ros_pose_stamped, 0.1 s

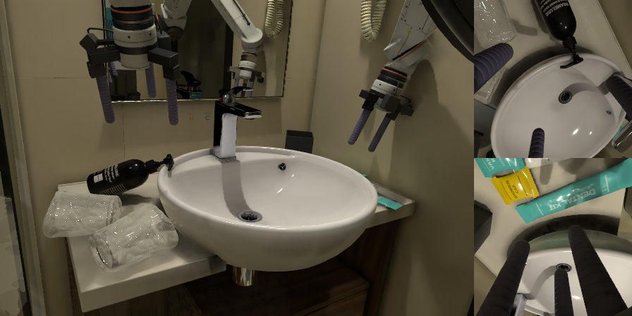R 634 -333 139, 17 25 -95, -79 -54 -28, 51. L 697 198 233, 29 -18 -94, 83 -45 34, 116. Camera 44 382 361, 82 -49 -31, -50 -87 6
right_pose: {position: {x: 0.6338, y: -0.3326, z: 0.1390}, orientation: {x: -0.878, y: 0.453, z: -0.019, w: 0.150}}
right_gripper: {position: 0.0508}
left_pose: {position: {x: 0.6967, y: 0.1981, z: 0.2327}, orientation: {x: 0.848, y: 0.502, z: 0.077, w: 0.154}}
left_gripper: {position: 0.1160}

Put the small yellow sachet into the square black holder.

right_pose: {position: {x: 0.6409, y: -0.3389, z: 0.1271}, orientation: {x: -0.845, y: 0.508, z: -0.059, w: 0.157}}
left_pose: {position: {x: 0.6931, y: 0.2251, z: 0.2159}, orientation: {x: 0.809, y: 0.564, z: 0.083, w: 0.144}}
